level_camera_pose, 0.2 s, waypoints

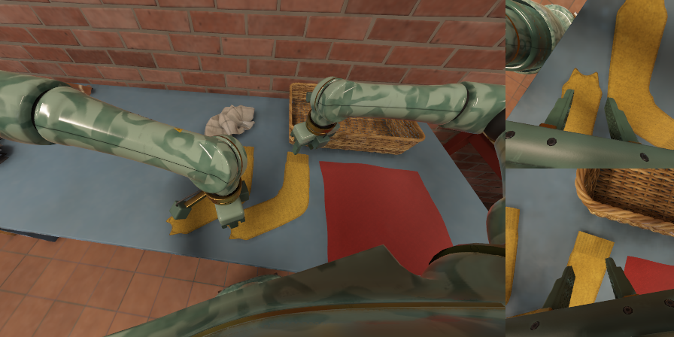R 163 404 365, -2 97 24, 94 -7 34, 47. L -55 411 151, -1 100 -1, -33 1 94, 47. Base. Head -15 55. Camera 499, 0 82 57, 100 0 0
R541601341498597524594493534047 L486603288499600499467501594047 B500500500 E500500

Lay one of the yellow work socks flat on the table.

R541603343500596526598495520047 L489605287500600499467501594047
